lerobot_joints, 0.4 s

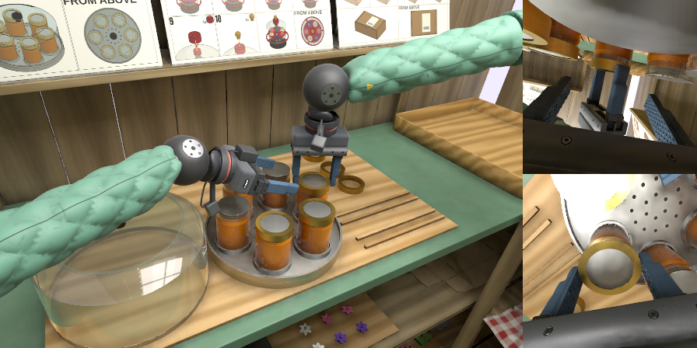R joints 119 34 -115 109 -70 75 93, 714 -76 132, 0 0 -100, 42 91 0, 70. L joints 92 49 -93 112 143 -35 122, 717 11 164, -3 -93 -38, 100 -4 0, 92. Torso joints 497. Base. Camera 191 332 559, 74 -39 -54, -45 -89 3
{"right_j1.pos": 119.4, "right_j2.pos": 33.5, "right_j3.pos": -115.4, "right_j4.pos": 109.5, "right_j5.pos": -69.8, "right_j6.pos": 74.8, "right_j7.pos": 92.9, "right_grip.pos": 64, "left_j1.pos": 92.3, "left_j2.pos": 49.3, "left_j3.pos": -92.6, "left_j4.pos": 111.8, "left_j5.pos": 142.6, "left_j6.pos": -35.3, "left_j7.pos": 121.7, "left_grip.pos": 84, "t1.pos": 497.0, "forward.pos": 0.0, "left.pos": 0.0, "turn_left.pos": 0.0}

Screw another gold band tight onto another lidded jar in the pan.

{"right_j1.pos": 124.2, "right_j2.pos": 31.2, "right_j3.pos": -122.2, "right_j4.pos": 109.6, "right_j5.pos": -66.0, "right_j6.pos": 69.8, "right_j7.pos": 143.4, "right_grip.pos": 53, "left_j1.pos": 92.3, "left_j2.pos": 49.2, "left_j3.pos": -92.6, "left_j4.pos": 111.8, "left_j5.pos": 142.6, "left_j6.pos": -35.3, "left_j7.pos": 121.7, "left_grip.pos": 84, "t1.pos": 497.3, "forward.pos": 0.0, "left.pos": 0.0, "turn_left.pos": 0.0}
